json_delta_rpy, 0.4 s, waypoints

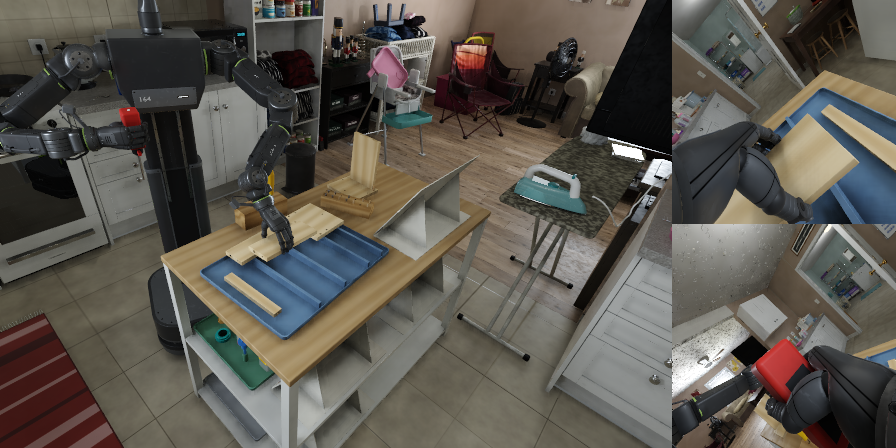R 360 -89 1227, -56 83 3, 83 56 6, 7, tips 18 24 102, 14 49 100, 4 38 96, -12 42 98, -26 53 92. L 632 191 922, 0 0 -100, -91 -42 0, 73, tips 13 2 104, 18 -84 105, 4 -84 105, -10 -84 102, -23 -78 90. Base. Camera 1511 -101 1646, -71 41 -57, 45 89 7

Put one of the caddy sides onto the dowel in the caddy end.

{"right": {"position": {"x": -0.1, "y": -0.3, "z": 0.5}, "rotation": {"roll": -0.1, "pitch": -0.1, "yaw": 0.0}, "grip": 0.00, "thumb": {"thumb_x": -0.7, "thumb_y": 30.0, "thumb_z": -11.1}, "index": {"index_x": 2.7, "index_y": -15.9, "index_z": -6.6}, "middle": {"middle_x": 1.4, "middle_y": -7.5, "middle_z": -4.8}, "ring": {"ring_x": 3.1, "ring_y": -9.8, "ring_z": -5.2}, "little": {"little_x": 4.5, "little_y": -5.6, "little_z": -0.7}}, "left": {"position": {"x": -20.0, "y": 10.9, "z": 56.1}, "rotation": {"roll": -15.5, "pitch": -3.3, "yaw": -3.8}, "grip": 0.73, "thumb": {"thumb_x": 2.3, "thumb_y": -53.3, "thumb_z": -12.8}, "index": {"index_x": -1.0, "index_y": 32.3, "index_z": -0.6}, "middle": {"middle_x": 0.3, "middle_y": 15.7, "middle_z": -0.2}, "ring": {"ring_x": 0.2, "ring_y": 8.6, "ring_z": 1.0}, "little": {"little_x": 0.0, "little_y": 0.0, "little_z": 0.2}}, "base": {"forward": -0.1, "left": 0.0, "turn_left": 0.0}}
